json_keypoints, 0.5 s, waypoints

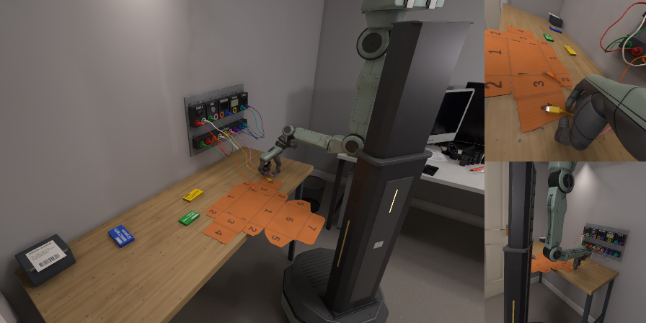R 320 301 23, -18 2 -98, 11 99 0, 12, tips 22 34 129, 24 79 131, 8 52 90, -14 48 79. Base. Camera -739 787 689, 85 -26 -45, -30 -96 0
{"arm": {"points": [341.4, 299.2, 141.1, 318.4, 285.3, 23.1, 322.0, 317.6, 23.0], "thumb": [22.3, 33.9, 128.5], "index": [23.5, 78.6, 130.6], "middle": [8.2, 52.2, 90.0], "ring": [-13.7, 48.4, 79.3]}, "base": [0.0, 0.0, 0.000]}

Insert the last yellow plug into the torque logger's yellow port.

{"arm": {"points": [325.3, 319.5, 132.1, 310.3, 297.8, 14.0, 300.9, 328.7, 13.9], "thumb": [22.3, 33.7, 128.5], "index": [23.5, 78.7, 130.5], "middle": [8.1, 52.6, 89.9], "ring": [-13.7, 48.4, 79.4]}, "base": [0.1, 0.0, 0.000]}
